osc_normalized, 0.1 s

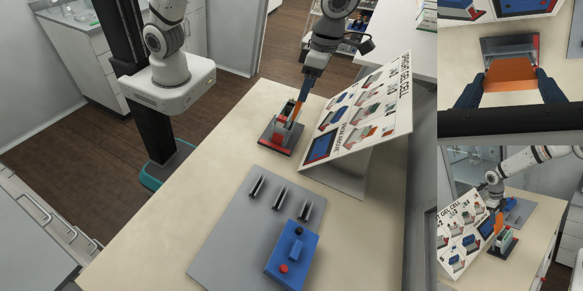R 581 0 206, 1 0 -100, -2 -100 0, 71. Base. Camera 619 -564 550, -33 56 -76, 86 51 0

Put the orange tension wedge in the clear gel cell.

[-0.002, 0.000, -0.072, 0.000, 0.000, 0.000, -0.08, 0.000, 0.000, 0.000]
